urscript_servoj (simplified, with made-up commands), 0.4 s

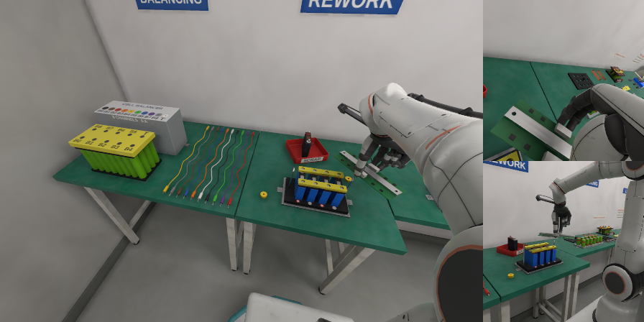R joints 7 -5 109 -50 62 44, 572 -148 175, 0 -1 -100, 60 -80 1, 69, tips 21 20 177, 33 110 178, 9 110 178, -14 60 80, -31 60 73. Torso joints 353. Base. Camera 23 175 626, 72 16 -67, 22 -98 0
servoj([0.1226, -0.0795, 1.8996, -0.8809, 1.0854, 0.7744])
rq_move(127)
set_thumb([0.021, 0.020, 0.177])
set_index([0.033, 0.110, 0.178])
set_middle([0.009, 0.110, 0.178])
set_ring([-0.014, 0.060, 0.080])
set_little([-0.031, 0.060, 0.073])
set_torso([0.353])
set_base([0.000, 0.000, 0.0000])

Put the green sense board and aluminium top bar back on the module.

servoj([0.0993, -0.2113, 1.9902, -0.5052, 0.8841, 0.2233])
rq_move(154)
set_thumb([0.022, 0.039, 0.175])
set_index([0.032, 0.100, 0.177])
set_middle([0.009, 0.100, 0.176])
set_little([-0.031, 0.060, 0.072])
